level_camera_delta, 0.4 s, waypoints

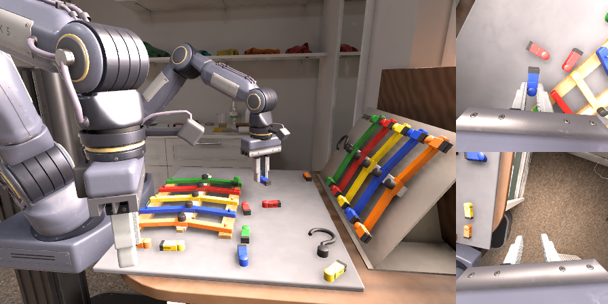R -129 205 297, 0 100 0, 23 0 -97, 34. L 92 291 750, 1 100 0, -88 1 -48, 17. Base. Camera 1190, -1 27 96, 100 2 0

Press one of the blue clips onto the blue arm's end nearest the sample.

R500500500 L437503412500547501483 B500500500
